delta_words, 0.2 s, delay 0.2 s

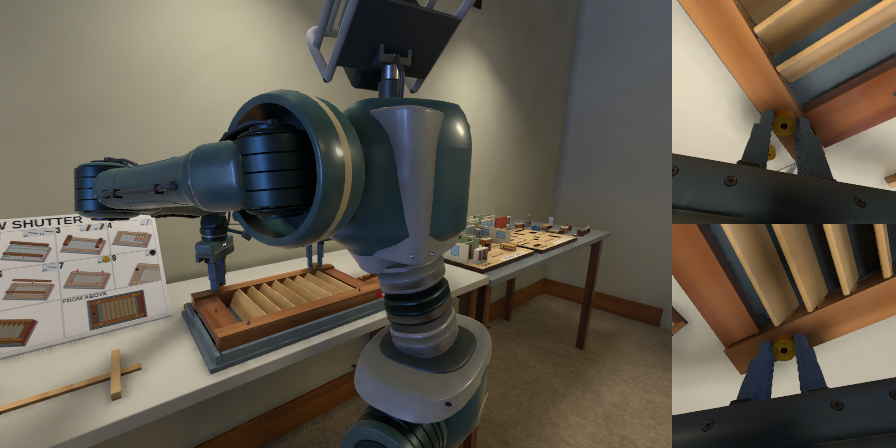R -67 309 954, 0 100 0, -91 0 -40, 22. L -311 309 780, 0 100 0, -14 0 -99, 23. Base. Camera 388, 0 19 98, 100 0 0

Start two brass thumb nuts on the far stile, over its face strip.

R right 1 away 1 cw 49 close 21 L down 1 cw 50 close 22 B500500500
